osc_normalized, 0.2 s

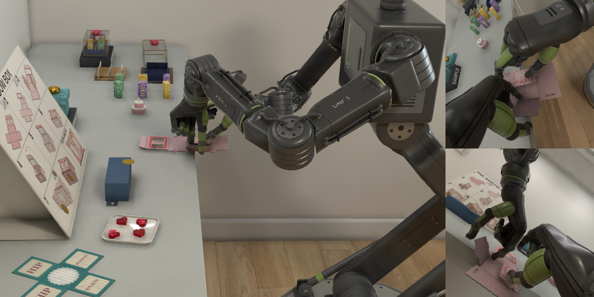R 475 -10 862, 76 13 -64, 63 11 77, 33, tips 15 15 124, 15 81 125, 6 44 74, -10 40 66, -22 39 60. L 483 60 843, -7 20 -98, -33 92 21, 33, tips 15 -14 124, 15 -80 126, 6 -44 74, -10 -41 66, -21 -40 59. Base. Camera 570 1713 1576, -8 -91 -41, -100 8 4

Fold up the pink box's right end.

[0.000, 0.000, 0.000, 0.000, 0.000, 0.000, 0.29, 0.000, 0.000, 0.000, 0.000, 0.000, 0.000, 0.000, 0.000, 0.000, 0.000, 0.000, 0.000, 0.000, 0.000, 0.000, 0.000, 0.000, 0.000, 0.000, 0.000, 0.000, 0.27, 0.000, 0.000, 0.000, 0.001, 0.000, -0.008, 0.000, 0.000, 0.000, 0.000, 0.000, 0.000, 0.000, 0.000, 0.000, 0.000, 0.000, 0.000]
